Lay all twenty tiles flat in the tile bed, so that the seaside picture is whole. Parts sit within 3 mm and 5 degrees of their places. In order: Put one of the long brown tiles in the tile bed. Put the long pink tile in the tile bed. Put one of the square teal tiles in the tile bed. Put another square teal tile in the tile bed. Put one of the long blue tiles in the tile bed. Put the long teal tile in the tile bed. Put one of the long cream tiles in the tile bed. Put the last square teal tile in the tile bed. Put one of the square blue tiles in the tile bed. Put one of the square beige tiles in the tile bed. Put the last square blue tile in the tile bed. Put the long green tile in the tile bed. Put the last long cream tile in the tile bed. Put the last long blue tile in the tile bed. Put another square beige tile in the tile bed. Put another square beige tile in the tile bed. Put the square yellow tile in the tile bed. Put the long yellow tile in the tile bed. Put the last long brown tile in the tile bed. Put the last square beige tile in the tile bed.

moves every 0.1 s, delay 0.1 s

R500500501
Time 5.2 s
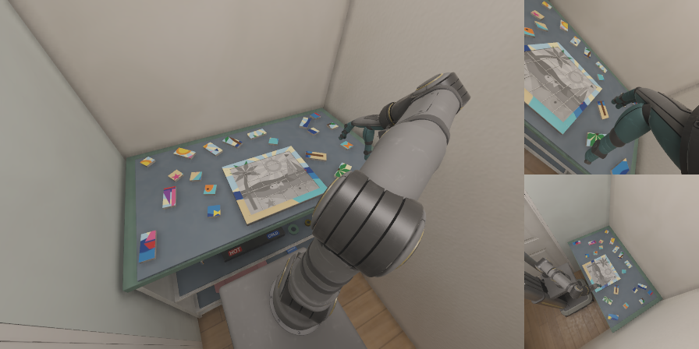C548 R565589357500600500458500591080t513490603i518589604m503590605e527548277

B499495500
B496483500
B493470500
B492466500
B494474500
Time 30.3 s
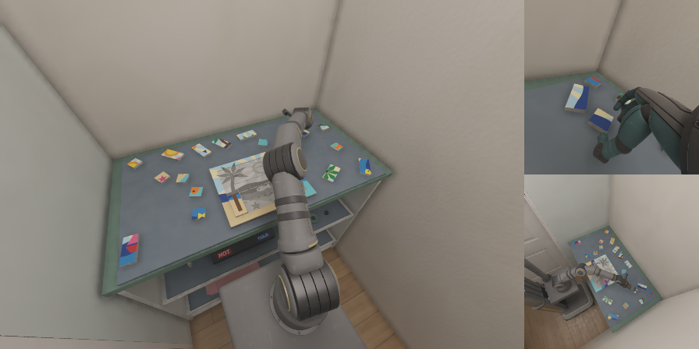C548 R547635440485591538576487563030t513510591i513568592m505537562e513584327

R507513514
R502511506
R500507502
hold
R500501500
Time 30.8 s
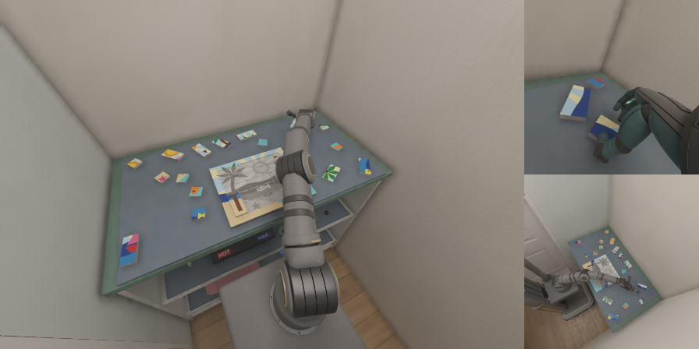C548 R549640445482591538575487565030t513510591i513568592m505537562e521594332

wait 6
R499500500
hold
hold
hold
R500502500
R500505499
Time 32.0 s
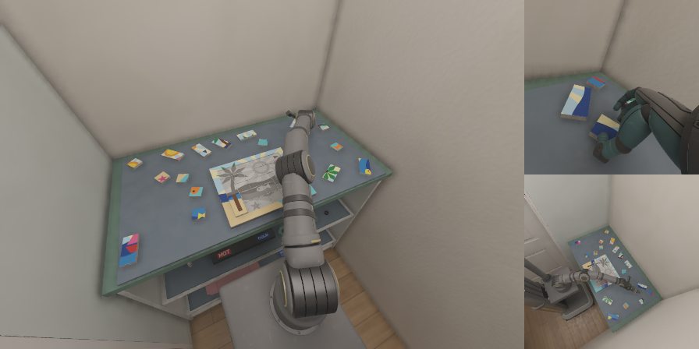C548 R549640445482591539575487565030t513510591i513568592m505537562e520594332

R500510499
R499513499501500499500
R499512499
R500508499
R500503500500500500500
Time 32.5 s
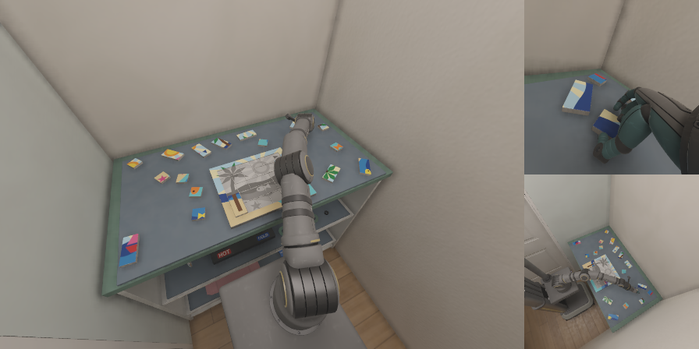C548 R549644445483590539575486565030t513510591i513568592m505537562e519595332

R500501500
hold
hold
Rt500502500i500497500
Rt500507500i500495500
Rt501509500i500495500
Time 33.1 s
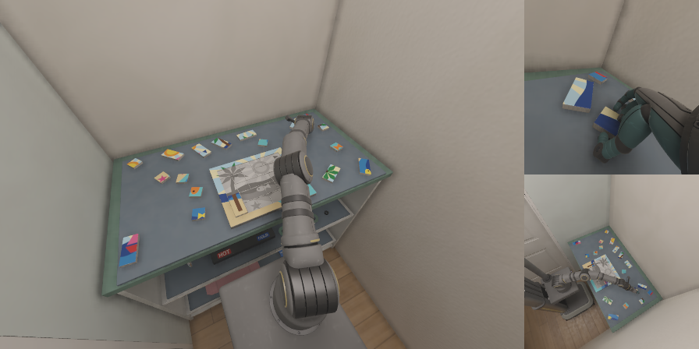C548 R549645445483590539575486565028t513511591i513567592m505537562e519595333

Rt500505499i500495499
Rt500498499i500498499
Rt500501499i501495498m500500499
Rt500505499i501493498m500500497
Rt500508499i501493498
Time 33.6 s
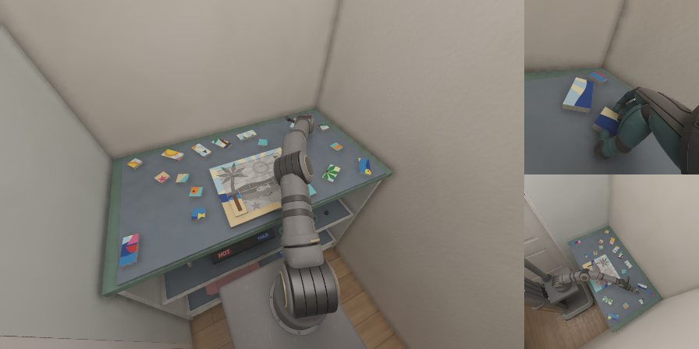C548 R549645445483590539575486565024t513513591i513563591m505537562e519595332

R500498500i501492498m500500497
R500492500t500508498m500500497
R500484499500499500500
R497472495500497500500m500500497
R493466489500493500500
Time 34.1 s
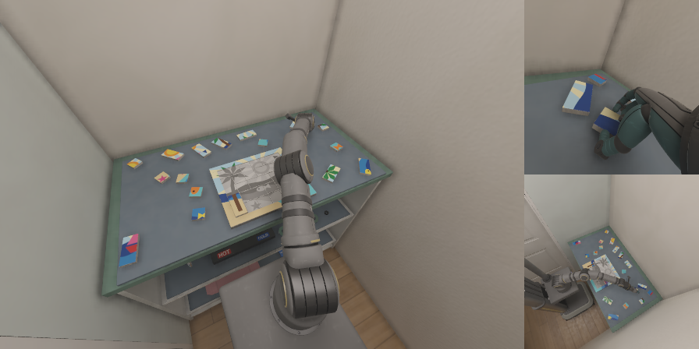C548 R549642444483590539574486565024t513514591i513564592m505537557e519594332

R482472474500483501500
R471485460500474501500m500500498
R460495448500467501500
R452498442500464500500
R449497440500463500500t501508498m500501499
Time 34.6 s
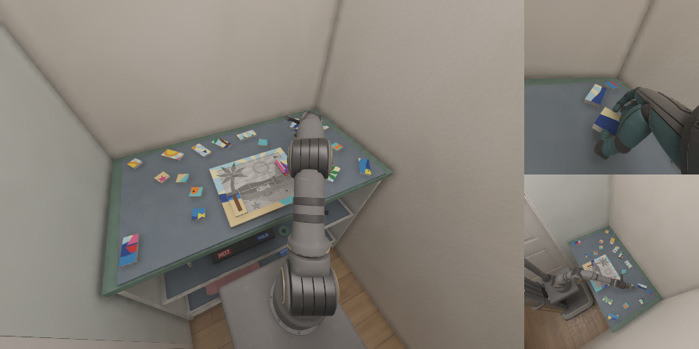C548 R538635430471590532551486585024t513514591i513564592m505537554e524574321

R449496439500464500500
R450497440500467500500
R451498440500469500500
R451499440500471500500
R452499439499473501500
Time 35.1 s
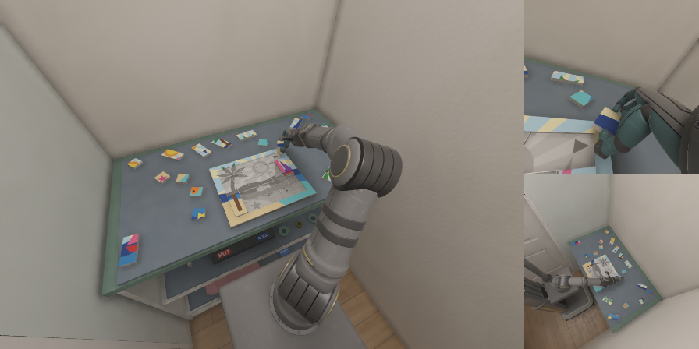C548 R516634403460590515504485599024t514514591i513564592m505538553e541561303

R451499439499475501500
R451500439499477501500
R451500440499479501500
R452501440499481501500
R453502442499484501500
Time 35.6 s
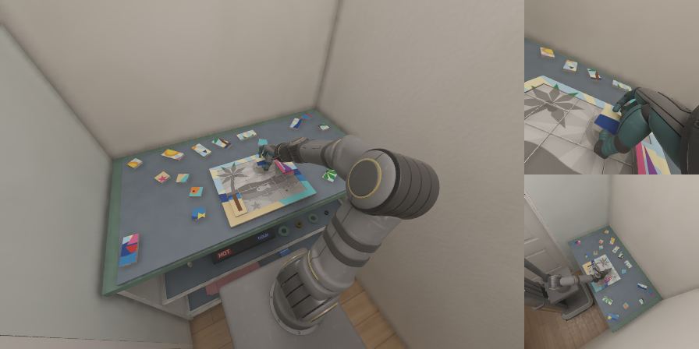C548 R495634377458591500470486594024t514514591i513564592m505538553e544556289

R457505446499487501500
R467507459499491501500
R479509474499494501500
R490508488
R496507496
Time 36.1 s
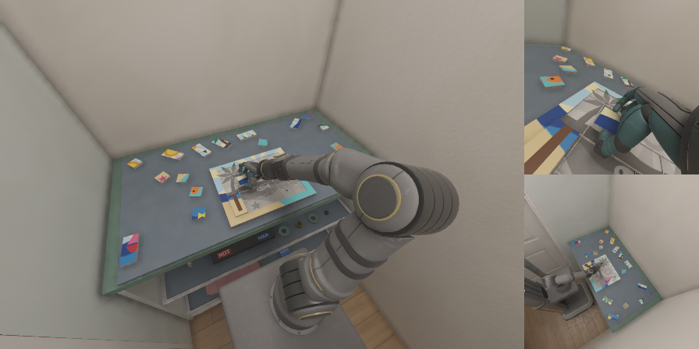C549 R479637359458590493456486589024t514514591i513564592m505538553e541554283

R499504499
hold
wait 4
R500500501
hold
hold
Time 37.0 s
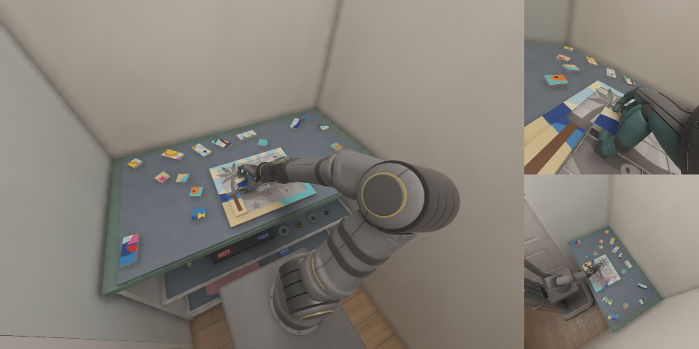C548 R480638357458590492455486588024t514514591i513564592m505538553e546555283

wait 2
R500501500
R500504500500499500500
R500507501
R500510501
R500509501
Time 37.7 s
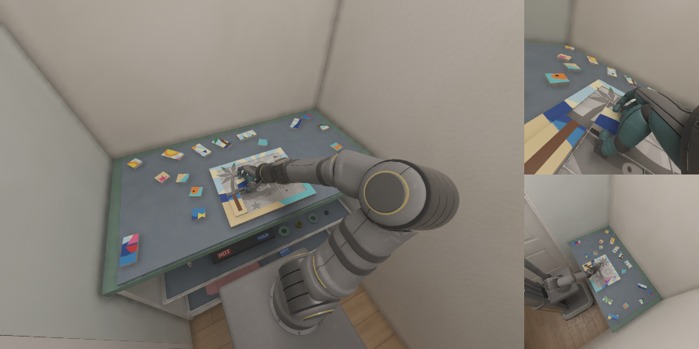C549 R478640358457590492455486588024t514514591i513564592m505538553e545556286

R500506500t499508498i502491497
hold
R500501500
hold
hold
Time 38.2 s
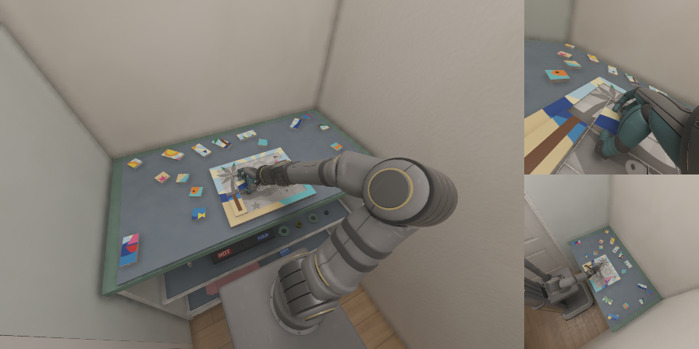C548 R480642357458590492455486588024t513514591i514564592m505538553e550558287

hold
Rt500506499i500493498
Rt500502500i500498500
Rt500499500i500501500
Rt500498500
Rt499498500i500502500
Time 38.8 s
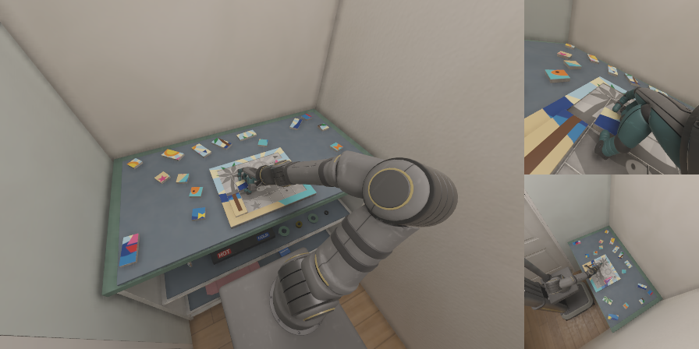C548 R480642357458590492455486588025t513514591i514564592m505538553e550558287

Rt499497500i500504500m500500501
Rt500498500i499504500m500499504
Rm500498506
R500499501t501499500m500499506
R500494501m500500505
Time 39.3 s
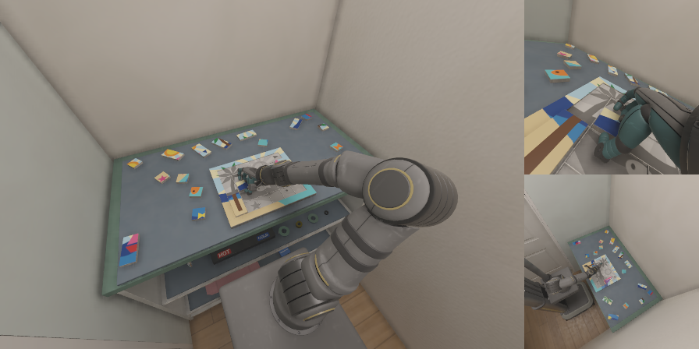C548 R480642357458590492455486588029t512511591i513569592m505536558e550558287

R501488502
R502481506500501500500
R504477514499503499500m500500501
R508482531497508498500
R513489549494513497500e472497519
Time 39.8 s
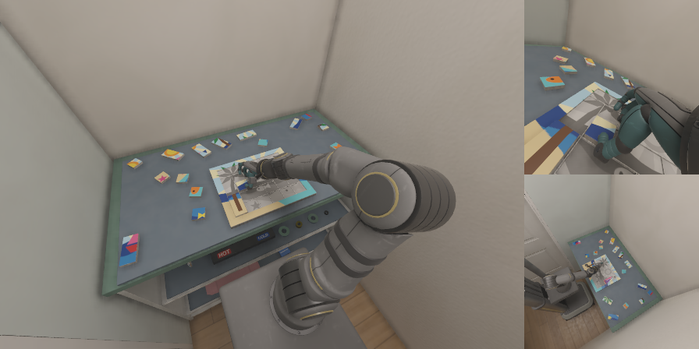C549 R479636361458590493457487589030t513510591i513569592m505536562e541554284

R517496563493517497500
R519499570492518497500
R520500573492519496500
R521501575492520496500
R521501576492520496500
